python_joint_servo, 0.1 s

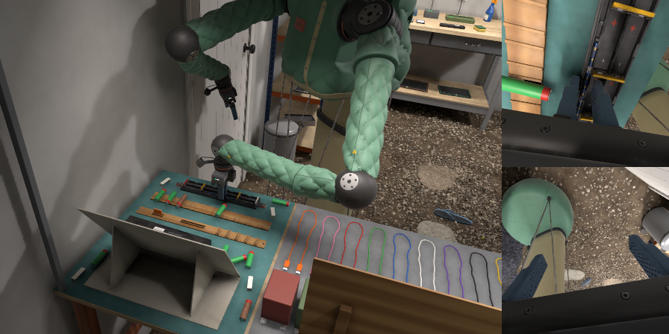R joints 83 -17 146 138 -50 -50 -121, 227 -394 86, -29 0 -96, -18 -98 6, 110. L joints 43 39 -84 114 47 -83 25, 538 83 27, 0 0 -100, -77 -63 0, 18. Torso joints 917. Base. Camera 1153 1152 1004, -47 -68 -57, -84 53 6
right.servo_j([1.451, -0.298, 2.555, 2.415, -0.872, -0.873, -2.105])
right.gripper.move(0.110)
left.servo_j([0.758, 0.675, -1.463, 1.982, 0.819, -1.449, 0.434])
left.gripper.move(0.018)
torso.move(0.917)
base.move(0.000, 0.000, 0.000)

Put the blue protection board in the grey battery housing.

left.servo_j([0.761, 0.676, -1.461, 1.987, 0.822, -1.454, 0.435])
